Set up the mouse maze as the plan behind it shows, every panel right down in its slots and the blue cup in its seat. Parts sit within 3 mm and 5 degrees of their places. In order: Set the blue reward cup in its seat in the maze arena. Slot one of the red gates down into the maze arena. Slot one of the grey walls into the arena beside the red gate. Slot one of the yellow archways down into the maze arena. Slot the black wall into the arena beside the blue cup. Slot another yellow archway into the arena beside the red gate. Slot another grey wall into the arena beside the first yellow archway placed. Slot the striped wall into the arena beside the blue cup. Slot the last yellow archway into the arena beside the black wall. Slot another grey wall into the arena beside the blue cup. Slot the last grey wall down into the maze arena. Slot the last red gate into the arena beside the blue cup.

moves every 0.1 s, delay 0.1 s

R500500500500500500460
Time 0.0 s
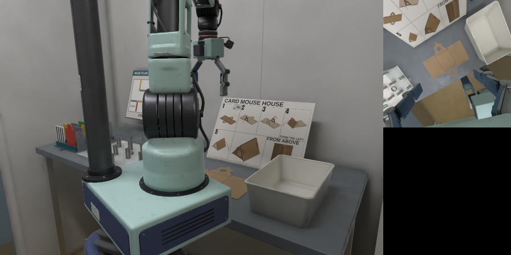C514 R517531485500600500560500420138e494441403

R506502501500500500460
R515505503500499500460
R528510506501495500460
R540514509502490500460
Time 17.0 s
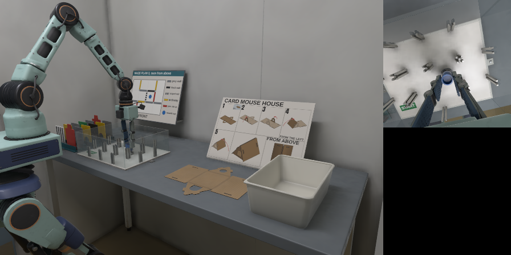C514 R427597565500600500579500438031e379458542

R500510500
R500506500
hold
hold
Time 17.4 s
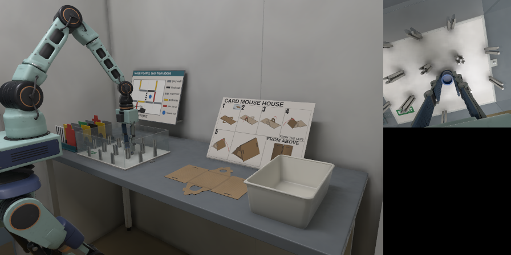C514 R427600564500600500579500438031e380459543

R500501500500500500510
hold
hold
hold
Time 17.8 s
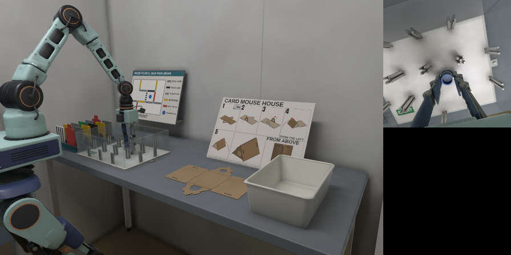C514 R427600564500600500579500438041e380459543

hold
hold
R500488500
R500475500500500500478
R499461500e478483485
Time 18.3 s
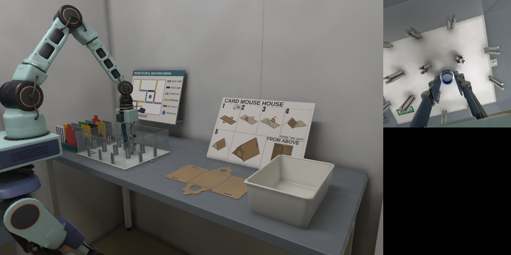C514 R427595564500600500579500438040e378456540

R500451501
R499446501
R496448501499499500500
R483457506499494500500
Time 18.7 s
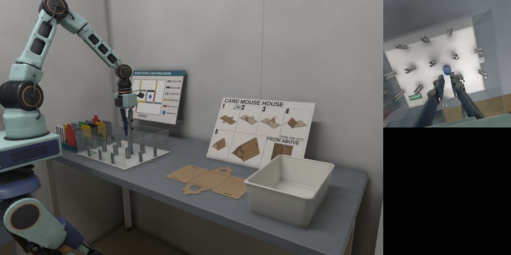C514 R427576565500600501579500438019e367448529

R471470511499487500500
R467483512500483501500
R468493511500482501500
R469498511500481501500
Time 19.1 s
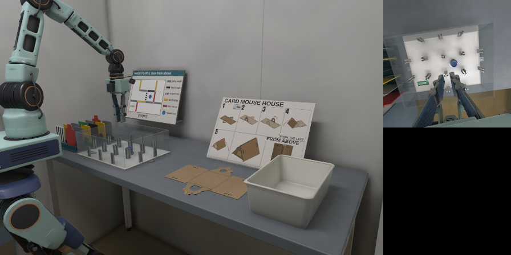C514 R415564569500600501589500455019e361443520

R468499511500480500500
R469500510500481500500
R469500511500481501500
R469500511500481501500
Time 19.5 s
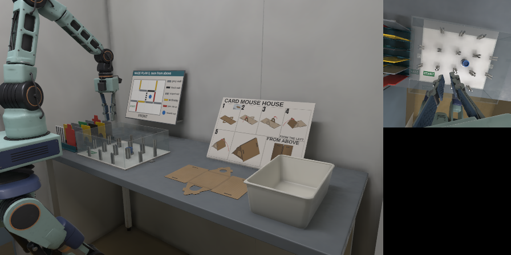C514 R401564573501600501598499482019e357442516

R469500511500481501500
R469500511500481500500
R469500511500481500500
R468500511500481501500
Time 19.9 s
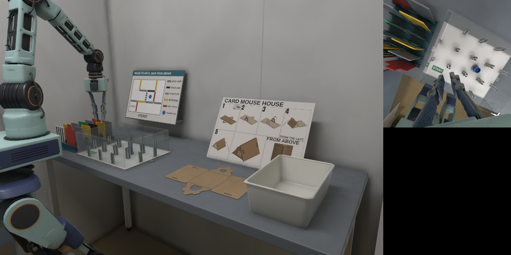C514 R386564578501600500599499515019e355442515

R468500511500481501500
R469500511500481501500
R469500511500481501500
R468500512501481501500
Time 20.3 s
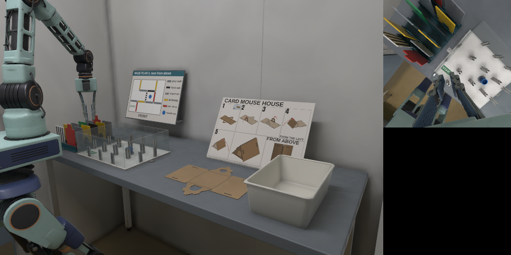C514 R372564583500600500591500542019e353442515

R469501511501481500500
R469500511500481500500
R469500511500481501500
R467501512500482501500
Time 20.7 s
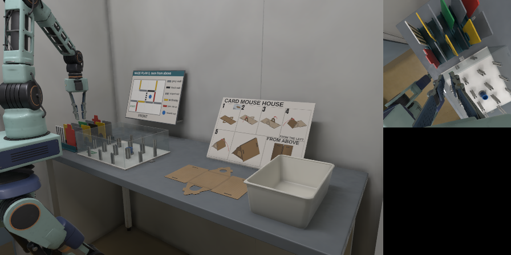C514 R358564588500600500575500566019e351442517

R465502512500483501500
R471505510500488500500
R480506507501495500500
R490504503
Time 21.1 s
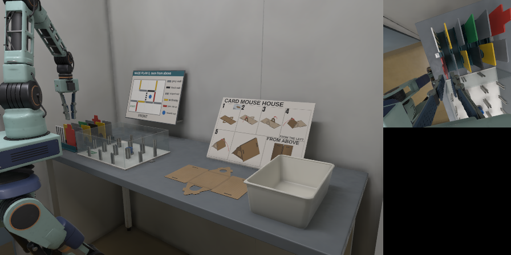C514 R347565592500600500562500578019e348443521

R497501501500500501500
hold
hold
R500507500
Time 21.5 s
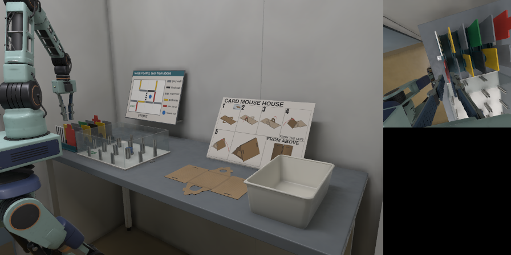C514 R345566592499600500562500579019e348443522

R499516499e495503509
R499523499
R499526500
R501522500
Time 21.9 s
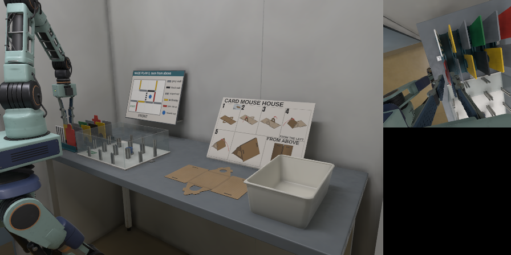C514 R345575592499600500562500579019e346445527

R500516500
R500507500
hold
hold
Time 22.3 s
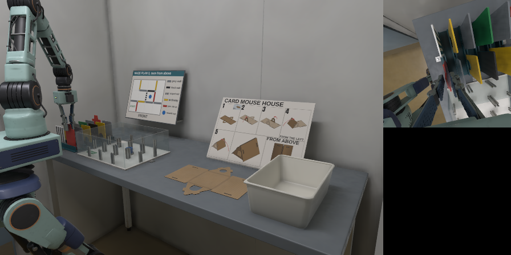C514 R345579592499600500562500579019e346447530

R500499500500500500481
hold
hold
hold
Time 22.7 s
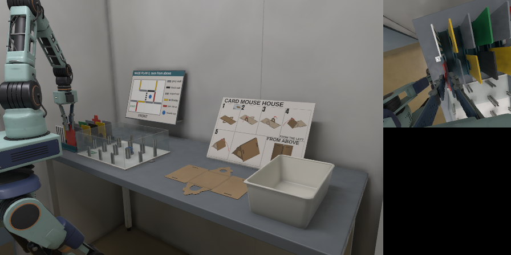C514 R345579592499600500562500579004e346446530

hold
hold
hold
hold
R500490500
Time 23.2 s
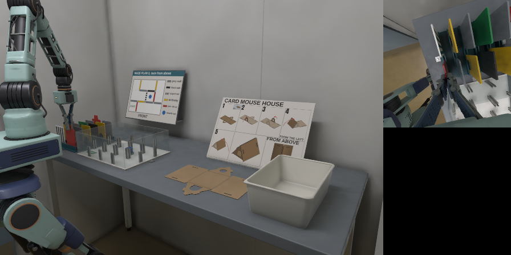C514 R345579592499600500562500579003e346446530

R500478500
R500463500
R499453500
R500446501
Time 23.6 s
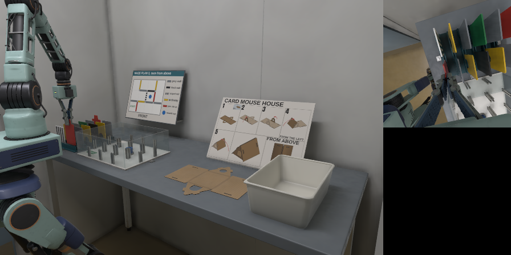C514 R345564592499600501562500579003e348443520

R501447500
R503453498500506500500
R506462496500512500500
R511475494499516500500
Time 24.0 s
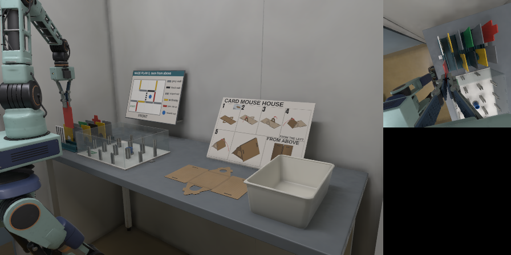C514 R346544591499600501568500573003e349440509

R514485492499518500500
R516492491500519500500
R517495490500519499500
R518497489500519499500
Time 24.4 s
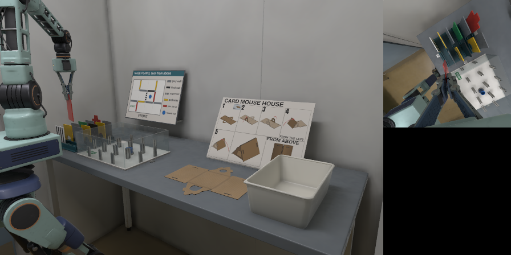C514 R353539587499600501586500551003e351440504

R519499489499519500500
R518499489499519500500
R518500489500519500500
R518500489500519499500
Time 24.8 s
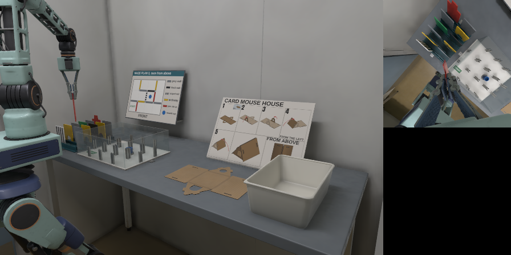C514 R361539583500600501597500525003e352439500

R518500489500519500500
R518500489500519500500
R518500489500519500500
R518499489500518499500
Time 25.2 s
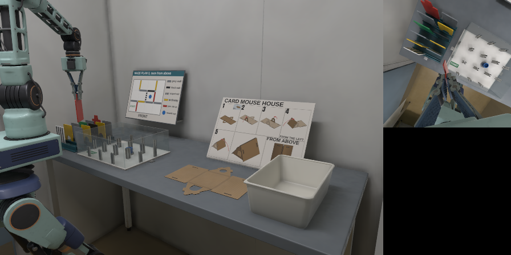C514 R368539578500600501600500500003e352439496

R518500489499519499500
R518500489499519500500
R518501489500519500500
R517502489500519500500
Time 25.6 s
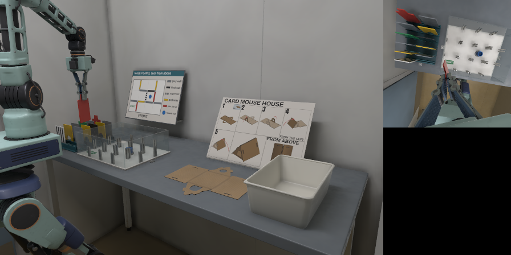C514 R376539574500600501596500471003e352439494

R517504489500519499500
R518508490500519499500
R517512490500517500500
R513516492500512500500
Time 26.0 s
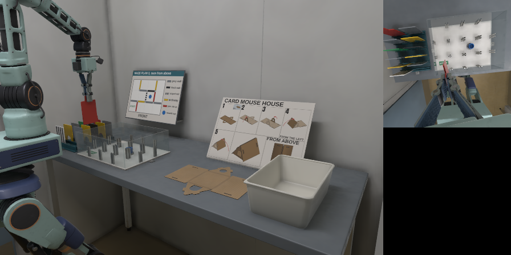C514 R383542569501600501584500446003e353439493

R508516495500506500500
R503511498
R501503499500501499500
R500500500
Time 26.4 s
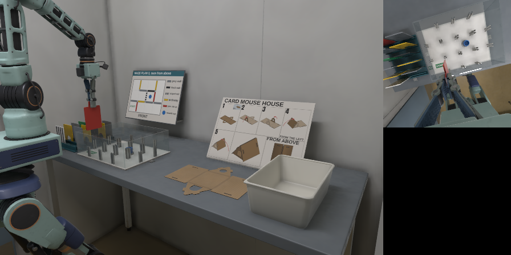C514 R387547567500600501579500439003e353439495

R499500500500500500500
hold
R500504500
R500509500
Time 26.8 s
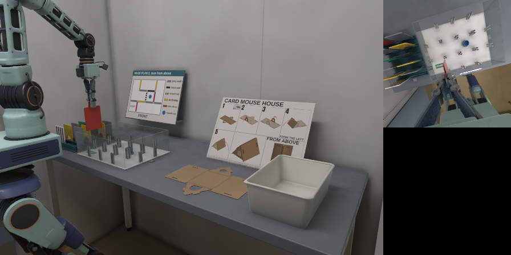C514 R386547567501600501579500438003e353439495

R499518500
R499525500
R500530500
R501532500
